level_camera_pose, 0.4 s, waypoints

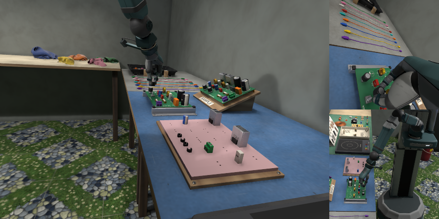R -37 153 791, -2 100 2, 56 -1 83, 7, tips 15 31 125, 15 61 126, 7 44 66. Base. Camera 1044, 3 33 94, 100 -8 0
R491538448498600502556499583007t500500500i500500500m500500500 B500500500

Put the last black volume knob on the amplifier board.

R491543448496600501557501582000t501509498i501492498m500500501
